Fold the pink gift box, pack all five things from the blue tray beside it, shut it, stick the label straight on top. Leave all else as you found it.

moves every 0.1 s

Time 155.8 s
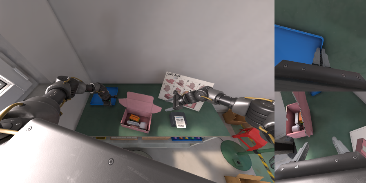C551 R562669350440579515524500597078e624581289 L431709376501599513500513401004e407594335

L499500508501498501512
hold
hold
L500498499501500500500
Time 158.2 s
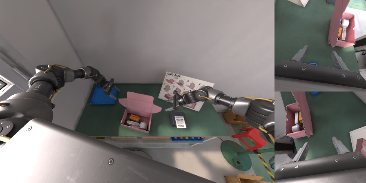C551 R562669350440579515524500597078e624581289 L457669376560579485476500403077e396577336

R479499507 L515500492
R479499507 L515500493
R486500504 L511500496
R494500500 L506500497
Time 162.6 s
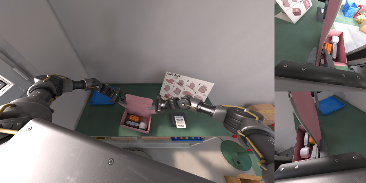C551 R524670345423562518524501597003e612596289 L479669356575563481476500403024e391587330

L449497513501500503500
L451497512500500503500
L454497514500500503536
L474499520501501503500
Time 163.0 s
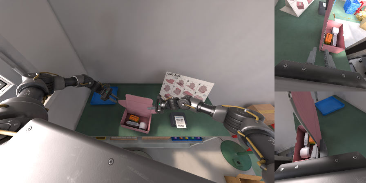C551 R524670345423562518524501597003e613596289 L457668362573566482476500403033e385581327

L495503526501501503500e519496516
L508505530501500503500
L511505528500500503500
L518503513500500502500
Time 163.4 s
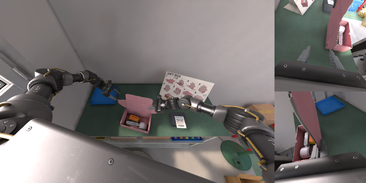C551 R524670345423562518524501597003e613596289 L459669373570569482475500403060e394580333

R500499500501500500500 L524500496
L516500479
L504499470501500500510
L501499468
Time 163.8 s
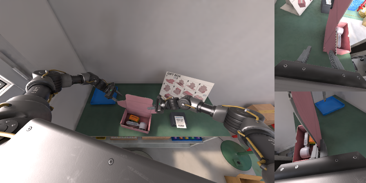C551 R524670345423562518523501597003e613596289 L464670365569570483476500403059e392581332

L507499470500500500519
L515500473
L520500475
L524500478
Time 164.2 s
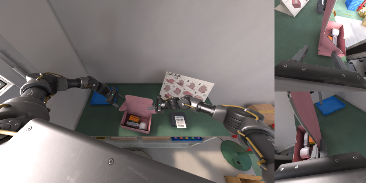C551 R524670344423562517522501597003e613596289 L471670355569570483476500403078e387583328

L527500483499500498500e506505502
L529500495498500494500
L529500505497500490484
L524500505498500492500
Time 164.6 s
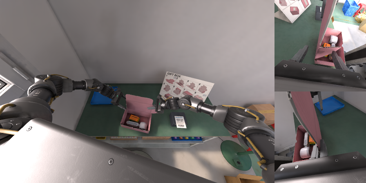C551 R524670345424562519524500597003e613596289 L482670353575563481475499403078e392586330

L518500500499500496464
L511499499
L505500500500499500460
L501500502
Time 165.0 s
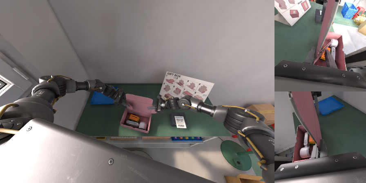C551 R524669345424562519525500597003e613596289 L486670353576562480476499403025e394589331

L500500502501500500468
L500500502
L501500501500500500500
R501500500
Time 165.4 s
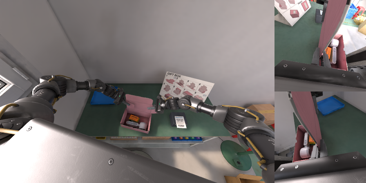C551 R524670345423562518524500597003e613596289 L486670353576562480475500403007e395589331

hold
hold
hold
R500500500500500500521
hold
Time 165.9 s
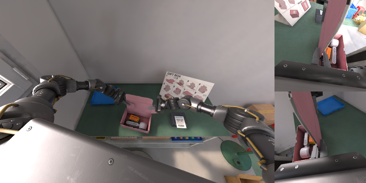C551 R524670345423562518524500597003e613596289 L486670353576562480475500403007e395588331

hold
hold
hold
hold
R511499497
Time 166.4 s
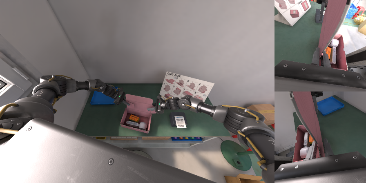C551 R524670345423562519524500597024e613596289 L486670354576562480475500403007e395588331

R530498492500500498500
R545497488500501497500e531485486
R550496487499500497500
R550496487499500497500
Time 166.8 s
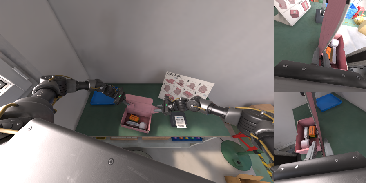C551 R539669341426564519525500597024e624591284 L486670354576562480475500403007e395588331

R548496488499500497500
R539499496499500497536
R524502513499499497500
R511504527499499498500
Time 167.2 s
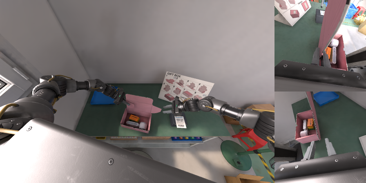C551 R555668340428567518524500597040e630587280 L486670354576562480475500403007e395588331

R507505532499500498500
R498504526
R483502515500500498500
R476500498
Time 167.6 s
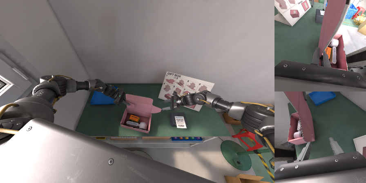C551 R554670350430569517524501597060e622587287 L486670353576562480475499403007e395588331

R480499481e505502495
R484499472500501500510e512502489
R482499474
R476500480500500501519 L500500500
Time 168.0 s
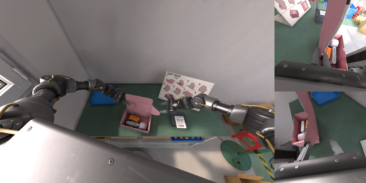C551 R546669342431570518525500597060e625588284 L486670354576562480475500403007e395588331

R471500486
R469500490
R469500494
R470500502501499503500
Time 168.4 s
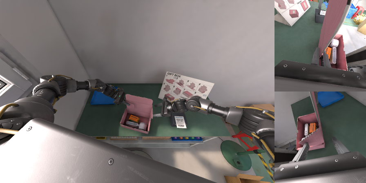C551 R536669338430569518525500597078e622591285 L486670353576562479474499403007e395588331

R474500514502499508500
R479500518502500510484 L502499501
R482501513 L502500500
R487500506501501502464
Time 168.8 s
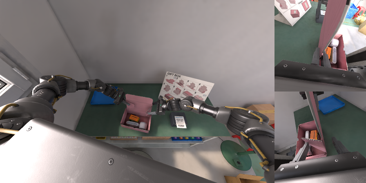C551 R525670343423562518524501597069e615596287 L486670354576562481476500403007e395588331

R493499503
hold
R501500501
R501500501500500500477
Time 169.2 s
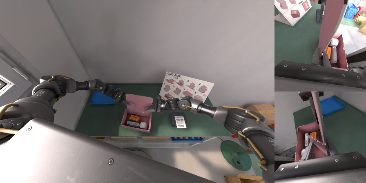C551 R523670344423561519524500597043e614597288 L486670354576562481476500403007e395589331

hold
R500500500
R500500500
R500500500500500500490
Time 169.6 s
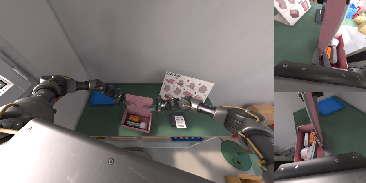C551 R523670344423561519524500597020e613597288 L486670353576562480475500403007e395589331

R499500501500500500490 L499499500
R499500501500500500494
R499500500500500500494
R500500500
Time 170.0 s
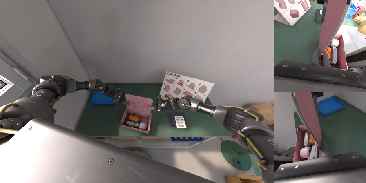C551 R523670344423561518523501597008e613597289 L486670353576562480475500403007e395588331

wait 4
L501500500500499500515
hold
hold
R500500500
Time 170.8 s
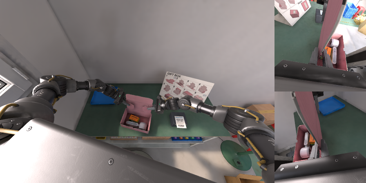C551 R523670344423561518523501597007e613597289 L486670353576562480475500403022e395588331

L500500500
hold
L497499501500500500510
L481494504501499504500
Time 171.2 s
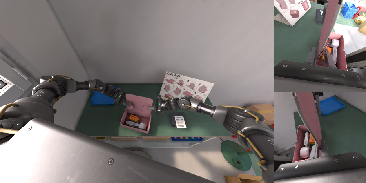C551 R523670344423561518524501597007e613597289 L486670354576562481475500403032e395588331

L465487510503499509508
L461479519504499514500
L472474524503500515523
L495471528503500515500
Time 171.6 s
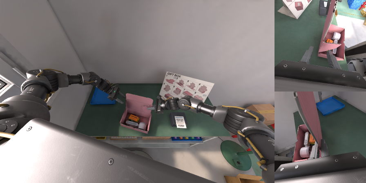C551 R524670345423561518524500597007e613597289 L473662361565574485477500403054e390578332

L515470528503500514500
L531467520503500513500e534474526
L538465511503500512500e537472525
L542466499503500512500
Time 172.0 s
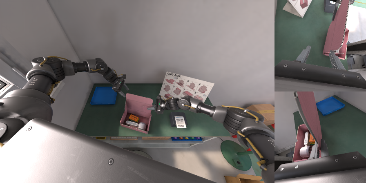C551 R524670344423561518524501597007e613597288 L481650369550586488477500403063e401567341

L546468490503501512500
L548478485503500511500
L549488482502499509500
L530499475501498506500
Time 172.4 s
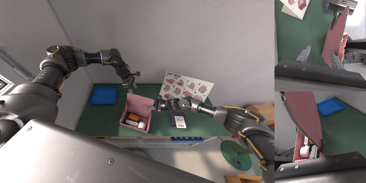C551 R523670344422560519524500597008e613597288 L499640364535593492476500403063e419560349

L514502467
L501506466500500500500
L497510468
L495515473e492510497
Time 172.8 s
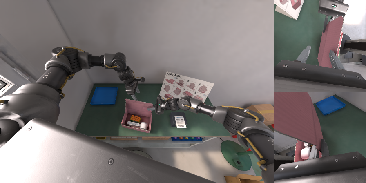C551 R524670344424562518523500597009e613597289 L502642352533594493476501403063e421562349

L496520477e493512497
L497524482
L498526486
L499525493
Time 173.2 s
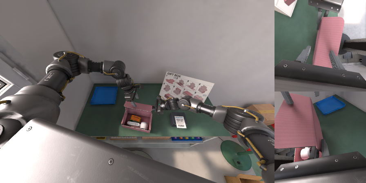C551 R523670344423562518523500597009e613597288 L500649345533594492477500403063e419567347

L500523499
L501520502
R499497501500501501515 L501517502
R499497501500501501513 L500511502
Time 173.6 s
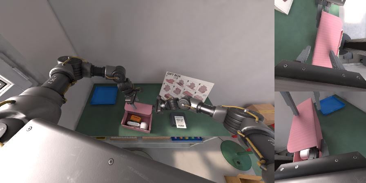C551 R523670344424562518523500597009e613597289 L500658345533594492477500403063e420572347

hold
R499498501
R503499500500501499510 L499502500
R518494497499500495500e513485500
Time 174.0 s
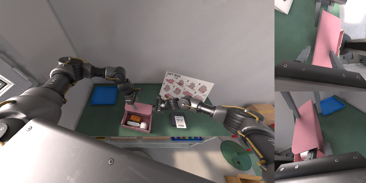C551 R523670344424562519524500597022e613596289 L501658345533594492477500403063e420573347

R534490493498500491478e522474500
R538495483497500487500
R531505472496500485500
R516517465495499484500
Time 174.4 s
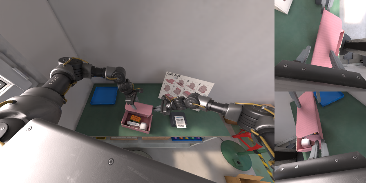C551 R536668338435574516524500597001e621587287 L500658345533594492477500403063e420573347

R504525465495500484500
R491532469496500484500
R484534475496500484500
R482530484496499484500
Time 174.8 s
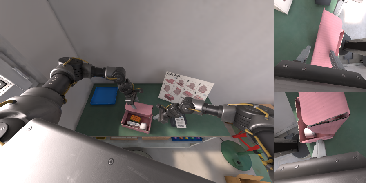C551 R535680325453588511524500597000e616590291 L501658345533594492477500403064e420573347

R485523492496500484500
R491512498498500490500
R496504499499500496500
hold
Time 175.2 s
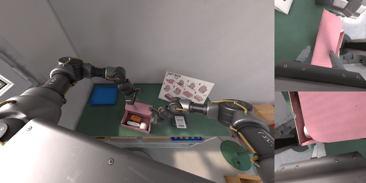C551 R531686323466594508523500597000e605592296 L501658345534594492477500403064e420573347

hold
hold
hold
R502507500
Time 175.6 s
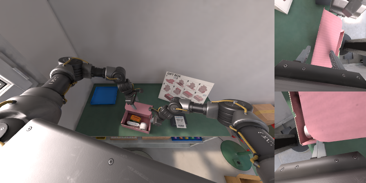C551 R531686323466594508523500597000e605592296 L500658345533594492477500403064e420573347

R504513499e498504499 L499502499
R504515499e497506498 L501505492503501499500
R502512500 L502508483506502499500
R500508499 L499514476509502498500
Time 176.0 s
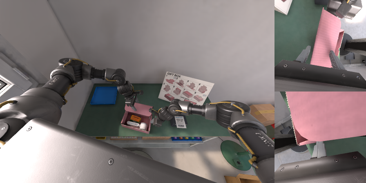C551 R532691323466594508523500597000e604594295 L501660342534594495475504403063e419575346

R501506499500500499500 L496519473511501497500
L493524473513500496500
L493526475514500496500e487530486
L493527478514500496500e486532483
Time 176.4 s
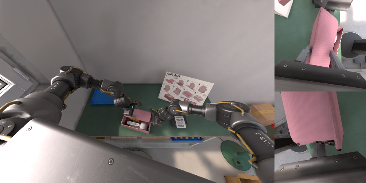C551 R532691323466594508523500597000e604594296 L499668331538592511475522406064e415585342

L494526481514500496500
L495525484513500496500
L495524487511500497500
L495524491507500499500
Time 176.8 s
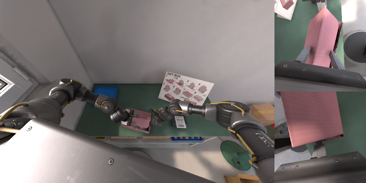C551 R532691323466594509523500597000e604594296 L498677324543586527477540411065e408599333

L496524494502500500500
L498520498494500502500
L499516501487500503500
L499513501483500505500
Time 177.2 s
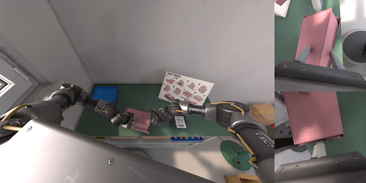C551 R532691323466594509523500597000e604594296 L497685322542588522476534409064e408602330

L498512498481500506500
L499510498481500506500
R502506499499500499530 L499509499481500506500
R507501497 L499507500483500505500e516492511
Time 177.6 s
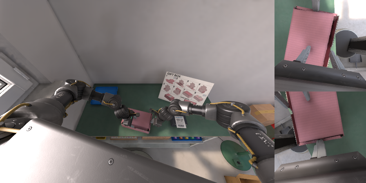C551 R532691323466594508523500597000e604594296 L496689321535594498475508404063e415599335

R514496495 L500506501486500504500
R520489494 L501505501492500502500
R524484492501500500500
R526485490508498500500 L500503500
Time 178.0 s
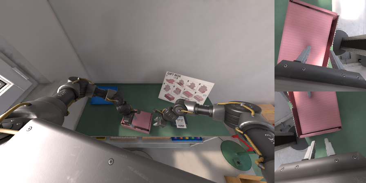C551 R539687320467594508523500597030e612591293 L496690321532594487475495403063e418597337

R527488489514497500500e538494475 L500502500
R528492487517496500500e540498468 L500498500502500500500
R528494487519496500500e540502461 L500493500505500499500
R527496486519496500500 L501487500
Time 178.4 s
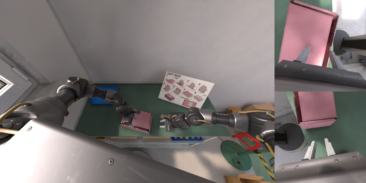C551 R550683315466590527518478596030e628590280 L496689321533594490475498403063e417597336

R527497485519495500500 L500486500
R527498484519495501500 L500491500
R529498485519496501500
R528498485519496500500 L500500500
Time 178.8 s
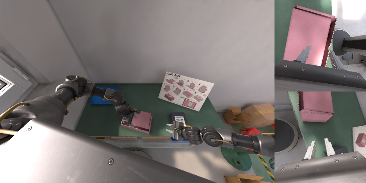C551 R562682309463580547512454588030e641594259 L496685321533594491475500403063e416595338

R528498486520496500500
R528499485520496500500e513507454 L500500500
R529499485520496500500
R528498485519496501500
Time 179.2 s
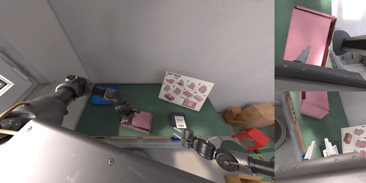C551 R572681304461567563508434575030e647596240 L496685321533594491475500403063e417595338

R528498486519496501500
R528499487520496500500
R529500489520496500500
R527503496519496500500
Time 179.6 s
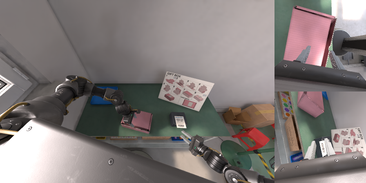C551 R584681298456548576504416555030e648598228 L496685321533594491475500403063e416595338

R525506505519496500500
R516507512519496500500
R507507513517496500500
R501505509511498500500
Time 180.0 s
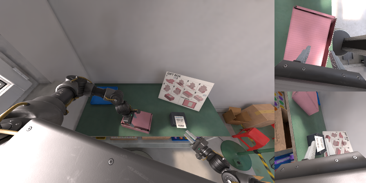C551 R592683301450524584501404528030e642608227 L496685321533594491475500403063e416595338

hold
hold
hold
R500500500500500500500
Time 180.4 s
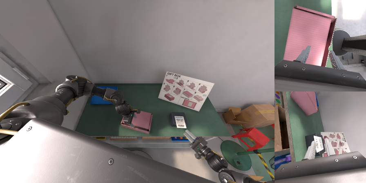C551 R593684302450521584501403525030e641610227 L496685321533594491475500403063e417595338

hold
R500505504501500500496e494506506 L499500500
R500515511502499500500
R500521520503499500500
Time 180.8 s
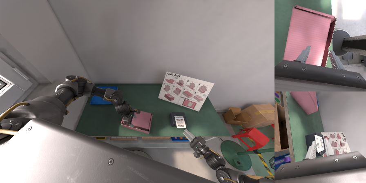C551 R593688305449519584501403523026e638613229 L496685321533594491475500403063e416595338

R501522526503499500500
R502516527503499500500
R502509521503499500500 L501500500
R501503513
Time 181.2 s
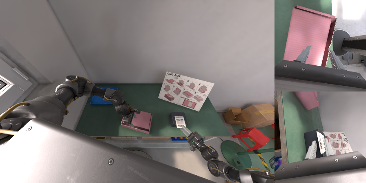C551 R593693314448515584501402518026e628623234 L496685321533594491475500403063e416595337

R500501505501500499500
hold
hold
R500500500500501500474
hold
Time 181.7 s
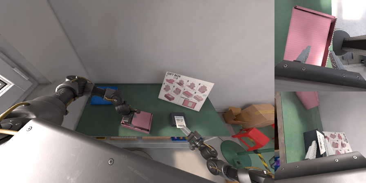C551 R593693315448515584500402518026e626623235 L496685321533594491475500403063e417595338

L499500500
hold
hold
hold
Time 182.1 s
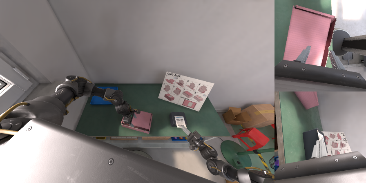C551 R593693316449514585500401517000e627624235 L496685321533594491475500403063e417595338

R500499497 L499497505500500499460
R500492493 L498492514500500498460
R499482485 L495486524500500498460
R499472477 L493482531499500497460
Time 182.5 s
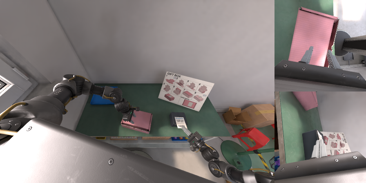C551 R593691313449515585501402517000e631619233 L495683324535593491475500403047e414592338

R489471478 L492481534499500497460
R474475486500501500500e516483498 L492481535499500497500
R459482497500502501500e503496506 L493483531499500497500
R452490507500503501500e492507511 L494487525499500497500
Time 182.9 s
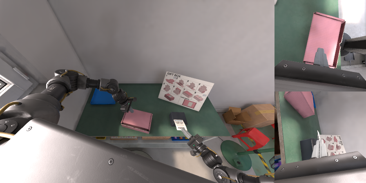C551 R584679307450515585501402518000e638612232 L492674340539592490475500403000e409585340

R450495511500503500500e485514514 L496493514
R450497512500503500500 L498497506500500499500
R451496511499503500500 L500499501
R451496511499503500500
